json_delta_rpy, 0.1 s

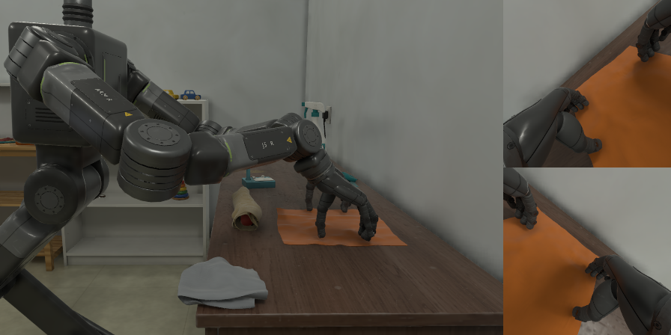R 601 -191 822, 1 5 -100, 100 3 1, 72, tips 15 3 124, 21 90 125, 4 90 125, -12 91 122, -28 91 108. L 611 0 821, 0 -5 -100, -99 13 -1, 72, tips 15 -3 125, 21 -90 126, 4 -90 125, -13 -91 122, -27 -92 108. Base. Camera 375 -996 1108, 4 98 -18, 100 -4 1

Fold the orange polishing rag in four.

{"right": {"position": {"x": 0.1, "y": 0.0, "z": -3.1}}, "left": {"position": {"x": 0.0, "y": -0.2, "z": -3.5}, "grip": 0.74}}
